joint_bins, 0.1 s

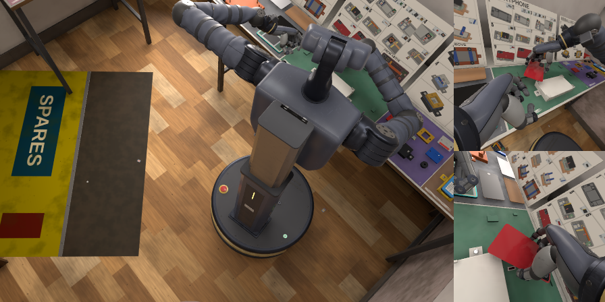R joints 55 15 -65 98 39 -74 35, 524 69 852, -2 4 -100, 80 60 1, 50, tips 15 2 124, 15 90 125, 6 45 63, -11 43 56, -22 42 51. L joints 43 84 -69 116 140 -31 -17, 399 218 881, -28 -72 -63, -93 37 0, 9, tips 18 -30 107, 18 -64 108, 6 -43 74, -10 -40 66, -21 -39 60. Torso joints 643. Base. Camera -596 -141 2164, 33 22 -92, 62 -79 4

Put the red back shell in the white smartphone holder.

130 132 128 128 147 135 102 94 128 128 128 128 128 128 128 128 128 128 128 128 128 128 128 128 128 128 128 128 128 128 23 128 128 128 128 128 128 128 128 128 128 128 128 128 128 128 128 128 128 128
